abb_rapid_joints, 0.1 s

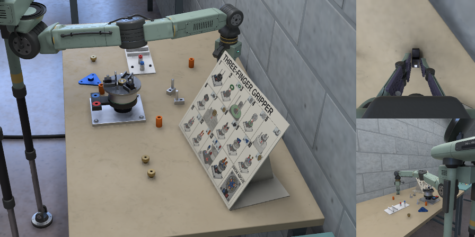R joints 11 101 -103 46 -73 88 156, 901 133 33, 0 0 -100, 84 -54 0, 23. Torso joints 618. Base. Camera 835 -1706 1139, -5 81 -58, 100 7 3
MoveAbsJ [11.2,101.2,-103.3,45.8,-72.8,88.4,155.9], vmax, fine, tool0;
g_MoveTo 22.5;
Set_torso [618.2];
Set_base [0.0,0.0,0.0];

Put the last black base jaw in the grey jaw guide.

g_MoveTo 9.7;
Set_base [0.0,-0.1,0.0];
